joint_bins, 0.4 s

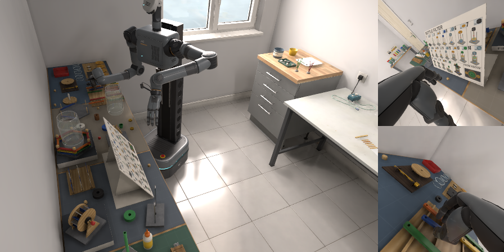R joints -14 0 4 110 -45 -108 97, 310 -441 41, -7 -14 -99, -44 -88 16, 18, tips 17 30 123, 25 64 125, 6 64 124, -13 40 66. L joints 50 91 -55 111 -122 67 -108, 544 340 203, 0 1 -100, -87 -50 0, 96, tips 17 13 122, 29 -106 123, 6 -107 125, -18 -107 121. Torso joints 702. Base. Camera 1554 1175 1143, -69 -40 -61, -53 84 6

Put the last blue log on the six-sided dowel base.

130 129 129 125 129 129 129 49 128 128 128 128 128 128 128 128 128 128 128 128 128 128 128 128 128 128 128 255 128 128 128 128 128 128 128 128 128 128 128 128 128 128 128 128
